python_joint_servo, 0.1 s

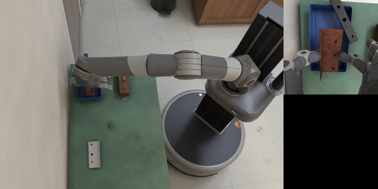R joints 23 53 -34 67 -10 77 150, 524 -514 899, -19 -20 -96, -74 67 0, 41, tips 0 -35 159, 30 94 176, 0 29 161, -30 104 172. Torso joints 687. Base. Camera 962 74 2207, -39 -25 -89, -67 74 8
arm.servo_j([0.406, 0.927, -0.597, 1.167, -0.170, 1.338, 2.625])
arm.gripper.move(0.041)
arm.move_thumb(0.000, -0.035, 0.159)
arm.move_index(0.030, 0.094, 0.176)
arm.move_middle(0.000, 0.029, 0.161)
arm.move_ring(-0.030, 0.104, 0.172)
torso.move(0.687)
base.move(0.000, 0.000, 0.000)

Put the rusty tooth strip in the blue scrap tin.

arm.servo_j([0.406, 0.927, -0.597, 1.171, -0.167, 1.331, 2.627])
arm.gripper.move(0.026)
arm.move_thumb(0.000, -0.021, 0.153)
arm.move_index(0.030, 0.095, 0.176)
arm.move_middle(0.000, 0.007, 0.150)
arm.move_ring(-0.030, 0.102, 0.174)
